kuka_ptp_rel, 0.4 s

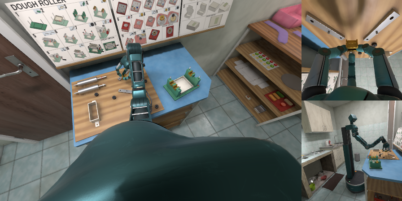R joints 12 40 89 12 -95 -142, 613 -13 93, 6 53 -85, -82 51 26, 20, tips 0 -21 152, 19 11 152, -11 6 149. Torso joints 596. Base. Camera 91 -21 652, 45 -16 -88, -34 -94 0

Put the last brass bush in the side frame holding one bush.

PTP_REL {A1 6.00, A2 -1.17, A3 6.03, A4 -1.39, A5 -4.57, A6 2.87}
GRIP(5.1)
